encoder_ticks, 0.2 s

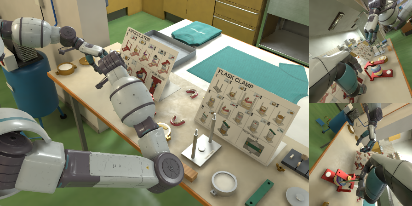R joints 75 27 -54 122 40 -84 -9, 659 45 254, 51 -18 -84, 33 94 0, 1, tips 23 41 133, 27 70 135, 9 56 78. L joints 112 73 -107 103 148 -31 -71, 687 285 203, 21 -38 -90, -44 78 -44, 44, tips 21 -26 153, 29 -91 155, 5 -90 154. Torso joints 511. Base. Camera -7 -819 1051, 53 55 -64, 72 -69 0
2905,2356,1438,3434,2506,1091,1946,1,23,41,133,27,70,135,9,56,78,3320,2876,829,3223,3729,1694,1243,44,21,-26,153,29,-91,155,5,-90,154,511,0,0,2048

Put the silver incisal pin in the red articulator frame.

2909,2317,1420,3412,2475,1086,1964,0,25,47,130,28,64,133,9,56,78,3321,2876,829,3224,3729,1695,1244,44,21,-25,153,29,-91,155,5,-90,154,511,0,0,2048
